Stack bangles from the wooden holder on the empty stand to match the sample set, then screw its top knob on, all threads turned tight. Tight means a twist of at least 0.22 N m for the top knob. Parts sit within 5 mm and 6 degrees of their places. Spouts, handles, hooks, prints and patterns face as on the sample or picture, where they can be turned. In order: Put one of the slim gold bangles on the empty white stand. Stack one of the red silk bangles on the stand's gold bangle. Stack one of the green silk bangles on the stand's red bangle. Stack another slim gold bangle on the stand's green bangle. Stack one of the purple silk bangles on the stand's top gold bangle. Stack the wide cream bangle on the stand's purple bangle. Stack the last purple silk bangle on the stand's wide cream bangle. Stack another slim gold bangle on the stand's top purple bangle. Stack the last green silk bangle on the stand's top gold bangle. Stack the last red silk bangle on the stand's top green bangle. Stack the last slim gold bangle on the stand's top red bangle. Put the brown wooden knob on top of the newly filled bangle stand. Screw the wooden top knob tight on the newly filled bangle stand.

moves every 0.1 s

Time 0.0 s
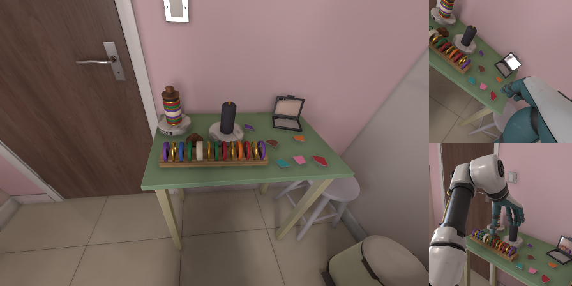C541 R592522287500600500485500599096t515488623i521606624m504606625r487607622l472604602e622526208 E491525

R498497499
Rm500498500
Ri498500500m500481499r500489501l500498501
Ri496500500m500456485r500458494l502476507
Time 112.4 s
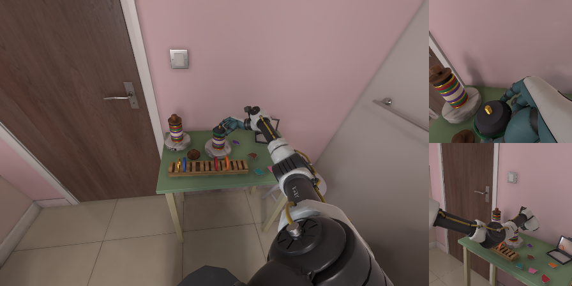C541 R514627423421559484480499598042t515508625i515585625m506545563r490543556l478542551e561592326 E459538

R500509498
hold
hold
hold
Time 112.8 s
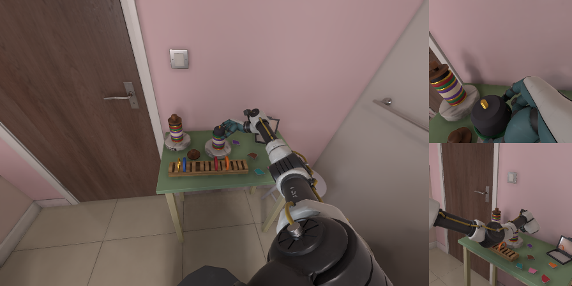C541 R514630423421559484480499598042t515508625i515585625m506545563r490543556l478542551e560593326 E459538

R500498497
Rt500513499i501488499
Rt500504500i500496500
R500499498t500499500i500501500
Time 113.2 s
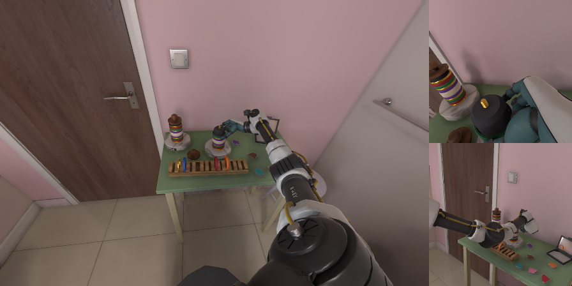C541 R514631423421559484480499598043t515507624i514586625m506545563r490543556l478542551e560593326 E459538

Rt500497500i500503500
Rt500495500i500505500
R499496498t500491500i500509500m500499505r500500503l500499504
R500493498t500494500m500498507r500499504l500499503
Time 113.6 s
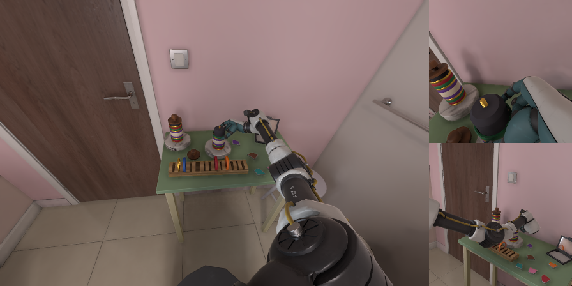C541 R514631423421559484480499598049t515503625i514590625m506545563r490543556l478542551e559593326 E459538

R500486497i501503500m500499507r500498507l501498506
R502479497500500499500m500500506l501499503
R502471498500500493500m500501504r500501503l500500503
R501466498501500487500r500500502l500500502
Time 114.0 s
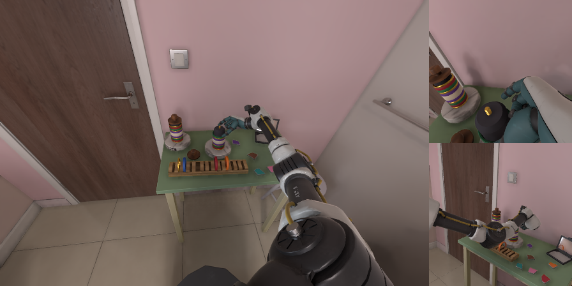C541 R514624423423562484480500598056t515498625i515595625m506543573r490541563l478540557e563591326 E459538

R500463498502500482500m500500501r500500502
R499465496502500481500m500500501
R498468490502500480500r500499501l501500501
R497474482502500480500
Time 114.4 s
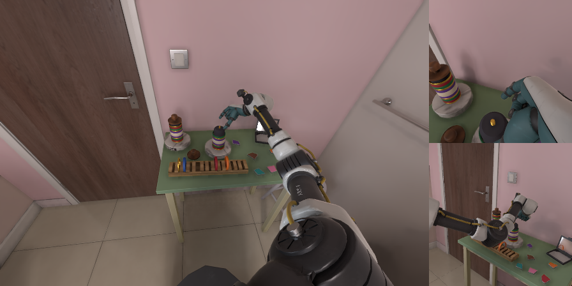C541 R515611422442580486480502598056t515498625i515595625m506544574r490541565l478539559e564589326 E459538

R495484474502500480500
R492494470502500480500
R491502469501500480500
R490505469501500480500
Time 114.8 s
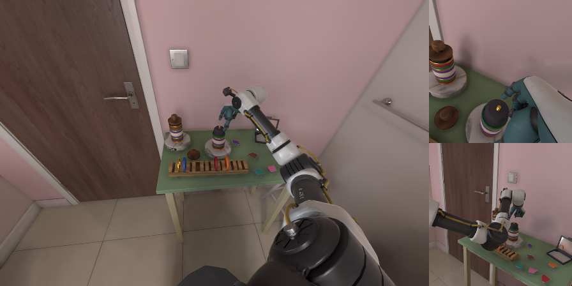C541 R513609412467594489482505598056t515498625i515595625m506544574r490540566l479539559e567592324 E459538

R490506469501500480500
R490506469502500480500
R491506469502500480500
R491508469501499479500
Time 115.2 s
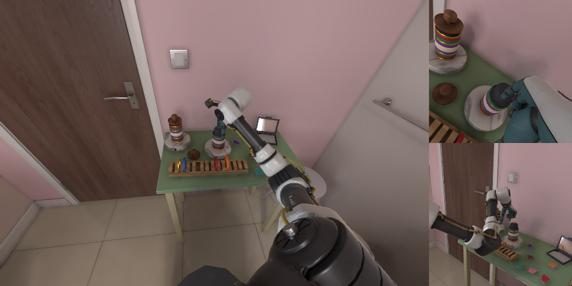C541 R511612401491599492484507598056t515498625i515595625m506544574r490540566l479539559e558602321 E459538

R490510471501499479500
R490513472501500479500
R490517474501500479500
R491521478501500479500
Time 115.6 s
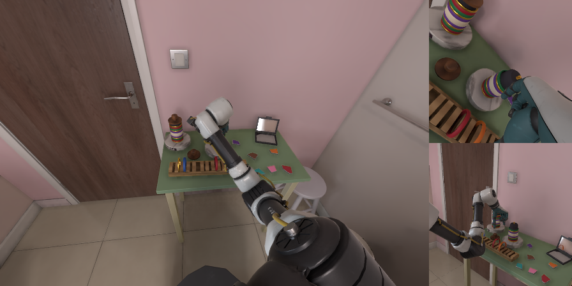C541 R509618389523597494487509599056t515498625i515595625m506544574r490540566l479539559e538615315 E459538

R491526483501500479500
R493528489502500479500
R494528495502500480500
R496526500501500482500
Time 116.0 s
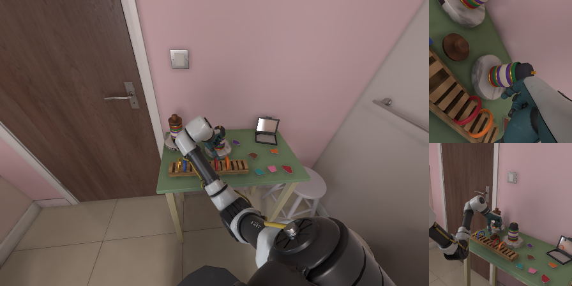C541 R507629384549587496490510599056t515498625i515595625m506544574r490540566l479539559e522623304 E459538

R497520502501500486500
R498513502501499490500
hold
R500500499
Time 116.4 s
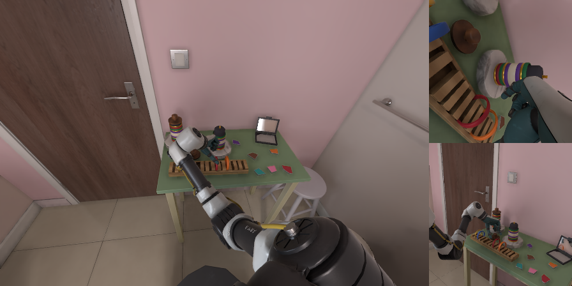C541 R507635385562579497491511599056t515498625i515595625m506544574r490540566l479539559e517624301 E459538

hold
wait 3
R500498500
hold
hold
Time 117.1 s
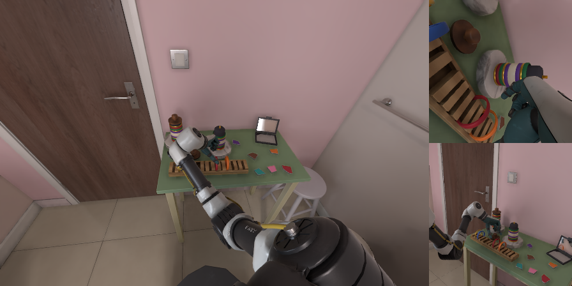C541 R507635386561579497491511599056t515498625i515595625m506544574r490540566l479539559e517624301 E459538

hold
R500509499t500502500i500497500
R500519500501500499500t500507501i500492501m500500498r500501499l500500499
R500526500t500502500i500497500m499500500r500501500l500499500
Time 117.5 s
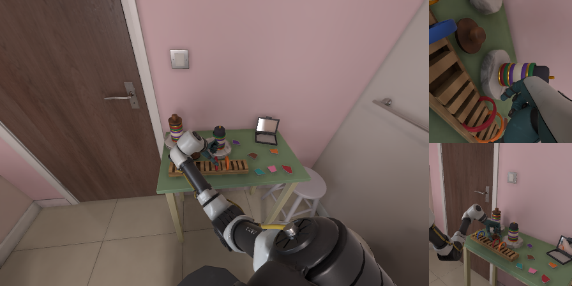C541 R507640386562578497491510599050t515502625i515590626m506544573r490540565l479539559e517625300 E459538

R500524500t500508500i500493500m500500499r500500499l500500499
R500518500t500500499i500499500m500500501r500500501l500500501
R500510500t500497500i500504500
R500504499t500495500
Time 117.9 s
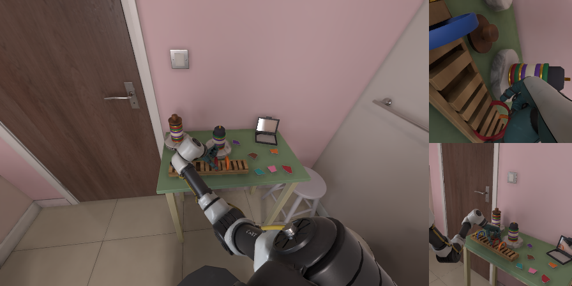C541 R507647387562578497491510599050t515502625i515591626m506544574r490540566l479539560e518626298 E459538

hold
hold
hold
Rt500510500i500490500
hold
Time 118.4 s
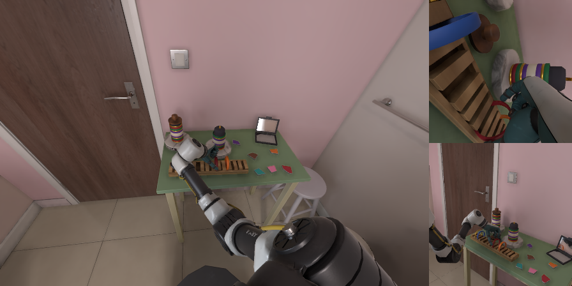C541 R507648387562578497491510599045t515505625i515587626m506544574r490541566l479539560e518626298 E459538

Rt500506500i500497500
Rt500501500i500499500r500500499l500500499
Rt500507500i500492500m500500497r500500497l500500497
Rt501513500i501486500l501500497
R500494499m500500497r500500497
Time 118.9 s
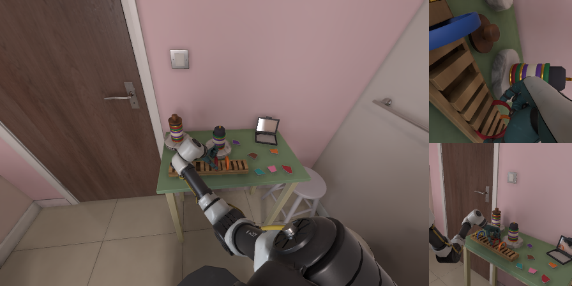C541 R507648387562578497491510599043t515507625i515586626m506544572r490541564l479539557e518626298 E459538

R500489499t500516499i501485499m500500497r500500497l501501498
R500482498m500500497r500500497l501501498
R500475496m500500497r500500497l500500498
R500470496500500503500m500500497r500500497l500500498
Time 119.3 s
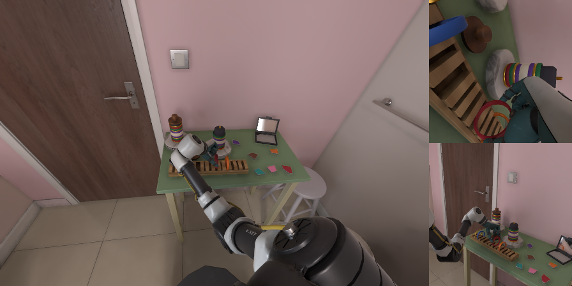C541 R507643386562578498491510599042t515507625i515585626m506544569r490540561l479540555e518625299 E459538

R501468498499500509500
R502469500498500515500t501515499m500500497r500501497l500501498
R503470502498500518500
R504472504498500519500
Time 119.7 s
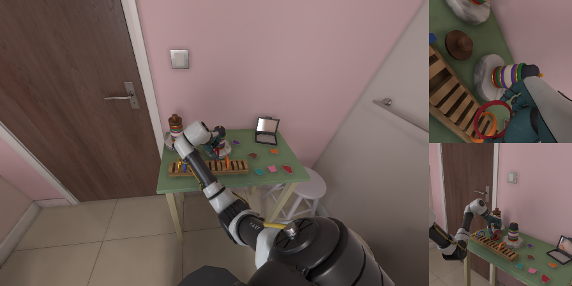C541 R507632386550587496490510599042t515507625i515585626m506544565r490541557l479541552e523622305 E459538

R504473507498500520500m500501498r499501499l500501499
R505474510498500520500
R505476512498500520500
R506479515498500520500
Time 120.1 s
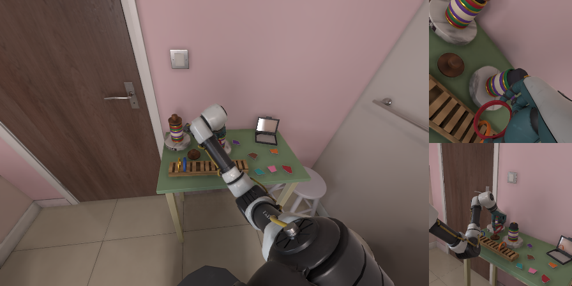C541 R508621390521598494486509599043t515507625i515585626m506545563r490542556l478542551e538615314 E459538

R506482517498500520500
R507484519498499521500
R506487520499499521500
R507489521499500521500
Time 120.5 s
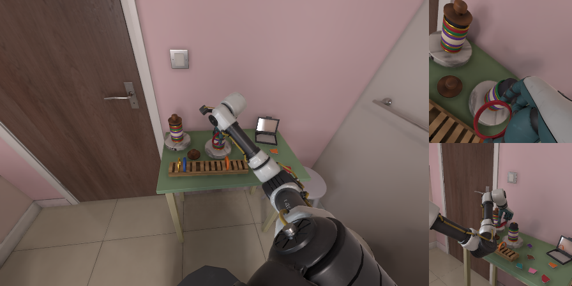C541 R509616397497600491483508598043t515507625i515585626m506545563r490542556l478542551e558603320 E459538

R507491522498500520500
R507490523498500520500
R507491523498500521500
R507492523499500521500
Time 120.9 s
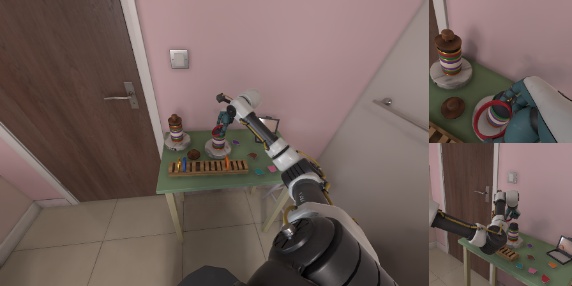C541 R511612408466593487481506598043t515507625i515585626m506545563r490542556l478542551e569592322 E459538

R508493523499500521500
R508495524499500520500
R507498524499500520500
R505504520499500520500
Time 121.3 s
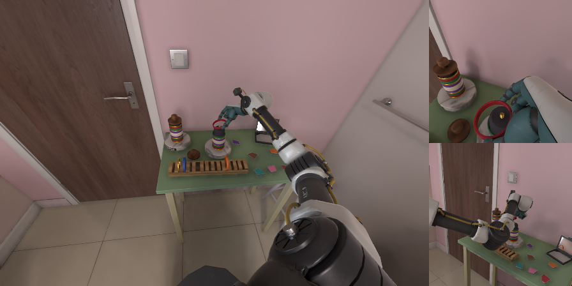C541 R513610418441579485479503598043t515507625i515585626m506545563r490542556l478542551e569588324 E459538

R505510516499500519500
R504513509499500515500
R502511503499501511500
R501507499499501507500
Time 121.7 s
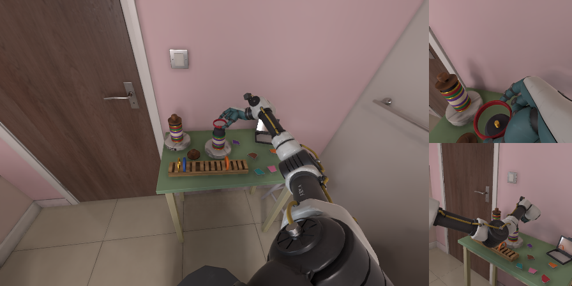C541 R514614423426565484479500598043t515507625i515585626m506545563r490542556l478542551e566589326 E459538

hold
hold
hold
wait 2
R499498497
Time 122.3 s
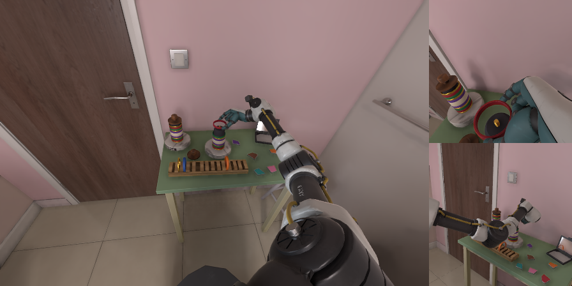C541 R514615423423562484479500598043t515507625i515585626m506545563r490542556l478542551e566589326 E459538

hold
hold
hold
R501504499
R502510499501499499500
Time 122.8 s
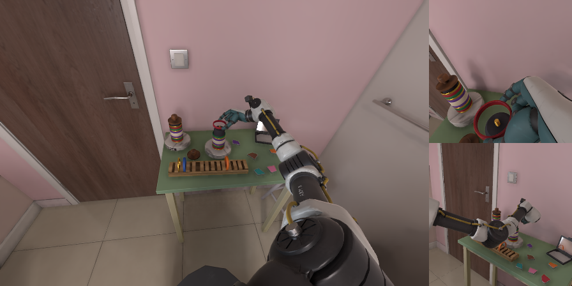C541 R514616423423562484479500598043t515507625i515585626m506545563r490542556l478542551e566589326 E459538

R501513499
R500512499
R500512498
R500512498
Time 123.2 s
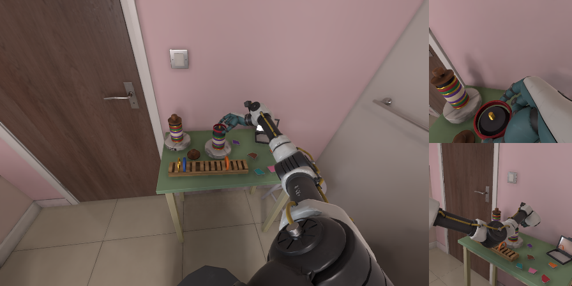C541 R514622423424562483478499598043t515507625i515585626m506545563r490542556l478542551e563591326 E459538

R500512497
R500511498
R500506498
hold
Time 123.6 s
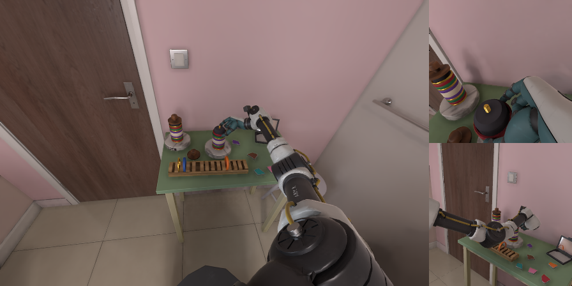C541 R514627423424562484479499598043t515507625i515585626m506545563r490542556l478542551e561592326 E459538

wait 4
R500497498
hold
hold
Rt500515499r500501499
hold
Rt500511499i501489499
R500498498t500504500i500496500r500500501
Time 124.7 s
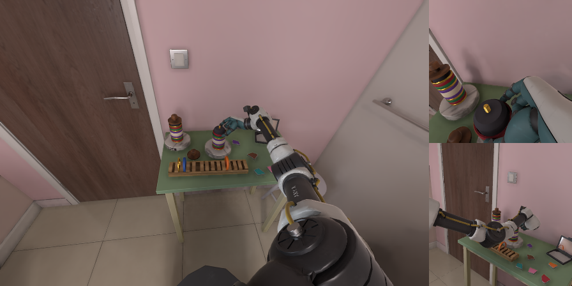C541 R514627423424562484479500598043t515507625i515585626m506545563r490543556l478542551e561592326 E459538

R500499498t500499500i500501500
Rt500497500i500503500r500499500
Rt500495500i500505500
R500496497t500493500i500509500m500499505r500500503l501498502
